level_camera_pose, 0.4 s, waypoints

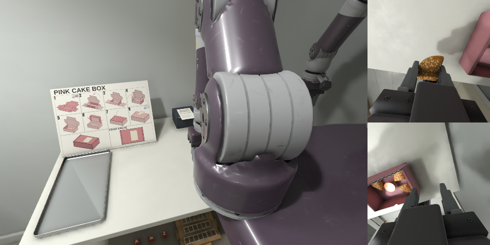R 479 351 664, 0 100 0, 100 0 7, 50. L 61 442 477, -1 100 0, 97 1 25, 44. Base. Camera 1418, 0 53 85, 100 1 0
R620588416500600500600500507050 L515611369499600500597501525044 B500500500

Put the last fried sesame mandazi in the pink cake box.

L545610381500600500598500522044
